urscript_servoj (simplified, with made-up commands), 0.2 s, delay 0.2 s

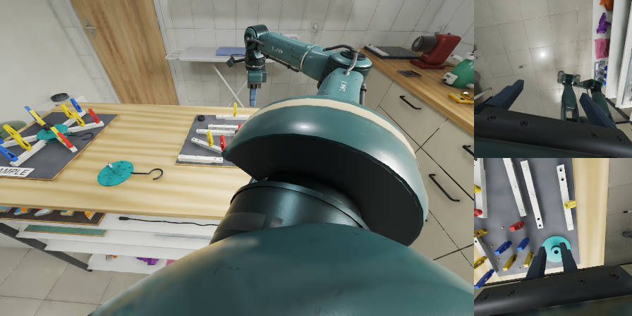R joints 82 98 -78 72 -91 94 -50, 289 -690 128, 1 -2 -100, 41 -91 2, 27. L joints 125 85 -109 136 -77 99 -129, 292 319 165, 0 0 -100, 0 -100 0, 110. Torso joints 408. Base. Head -65 45. Camera 64 -74 459, 30 -64 -70, -90 -43 0
right: servoj([1.4373, 1.7078, -1.3555, 1.2577, -1.5909, 1.6442, -0.8722])
right: rq_move(192)
left: servoj([2.1807, 1.4920, -1.9102, 2.3672, -1.3441, 1.7214, -2.2563])
left: rq_move(0)
set_torso([0.408])
set_base([0.000, 0.000, 0.0000])
set_head([-1.1280, 0.7814])

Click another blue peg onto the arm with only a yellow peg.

right: servoj([1.4735, 2.0243, -1.4705, 1.5730, -1.5257, 1.5725, -0.8497])
left: servoj([2.1791, 1.4925, -1.9116, 2.3684, -1.3471, 1.7191, -2.2560])
set_torso([0.409])
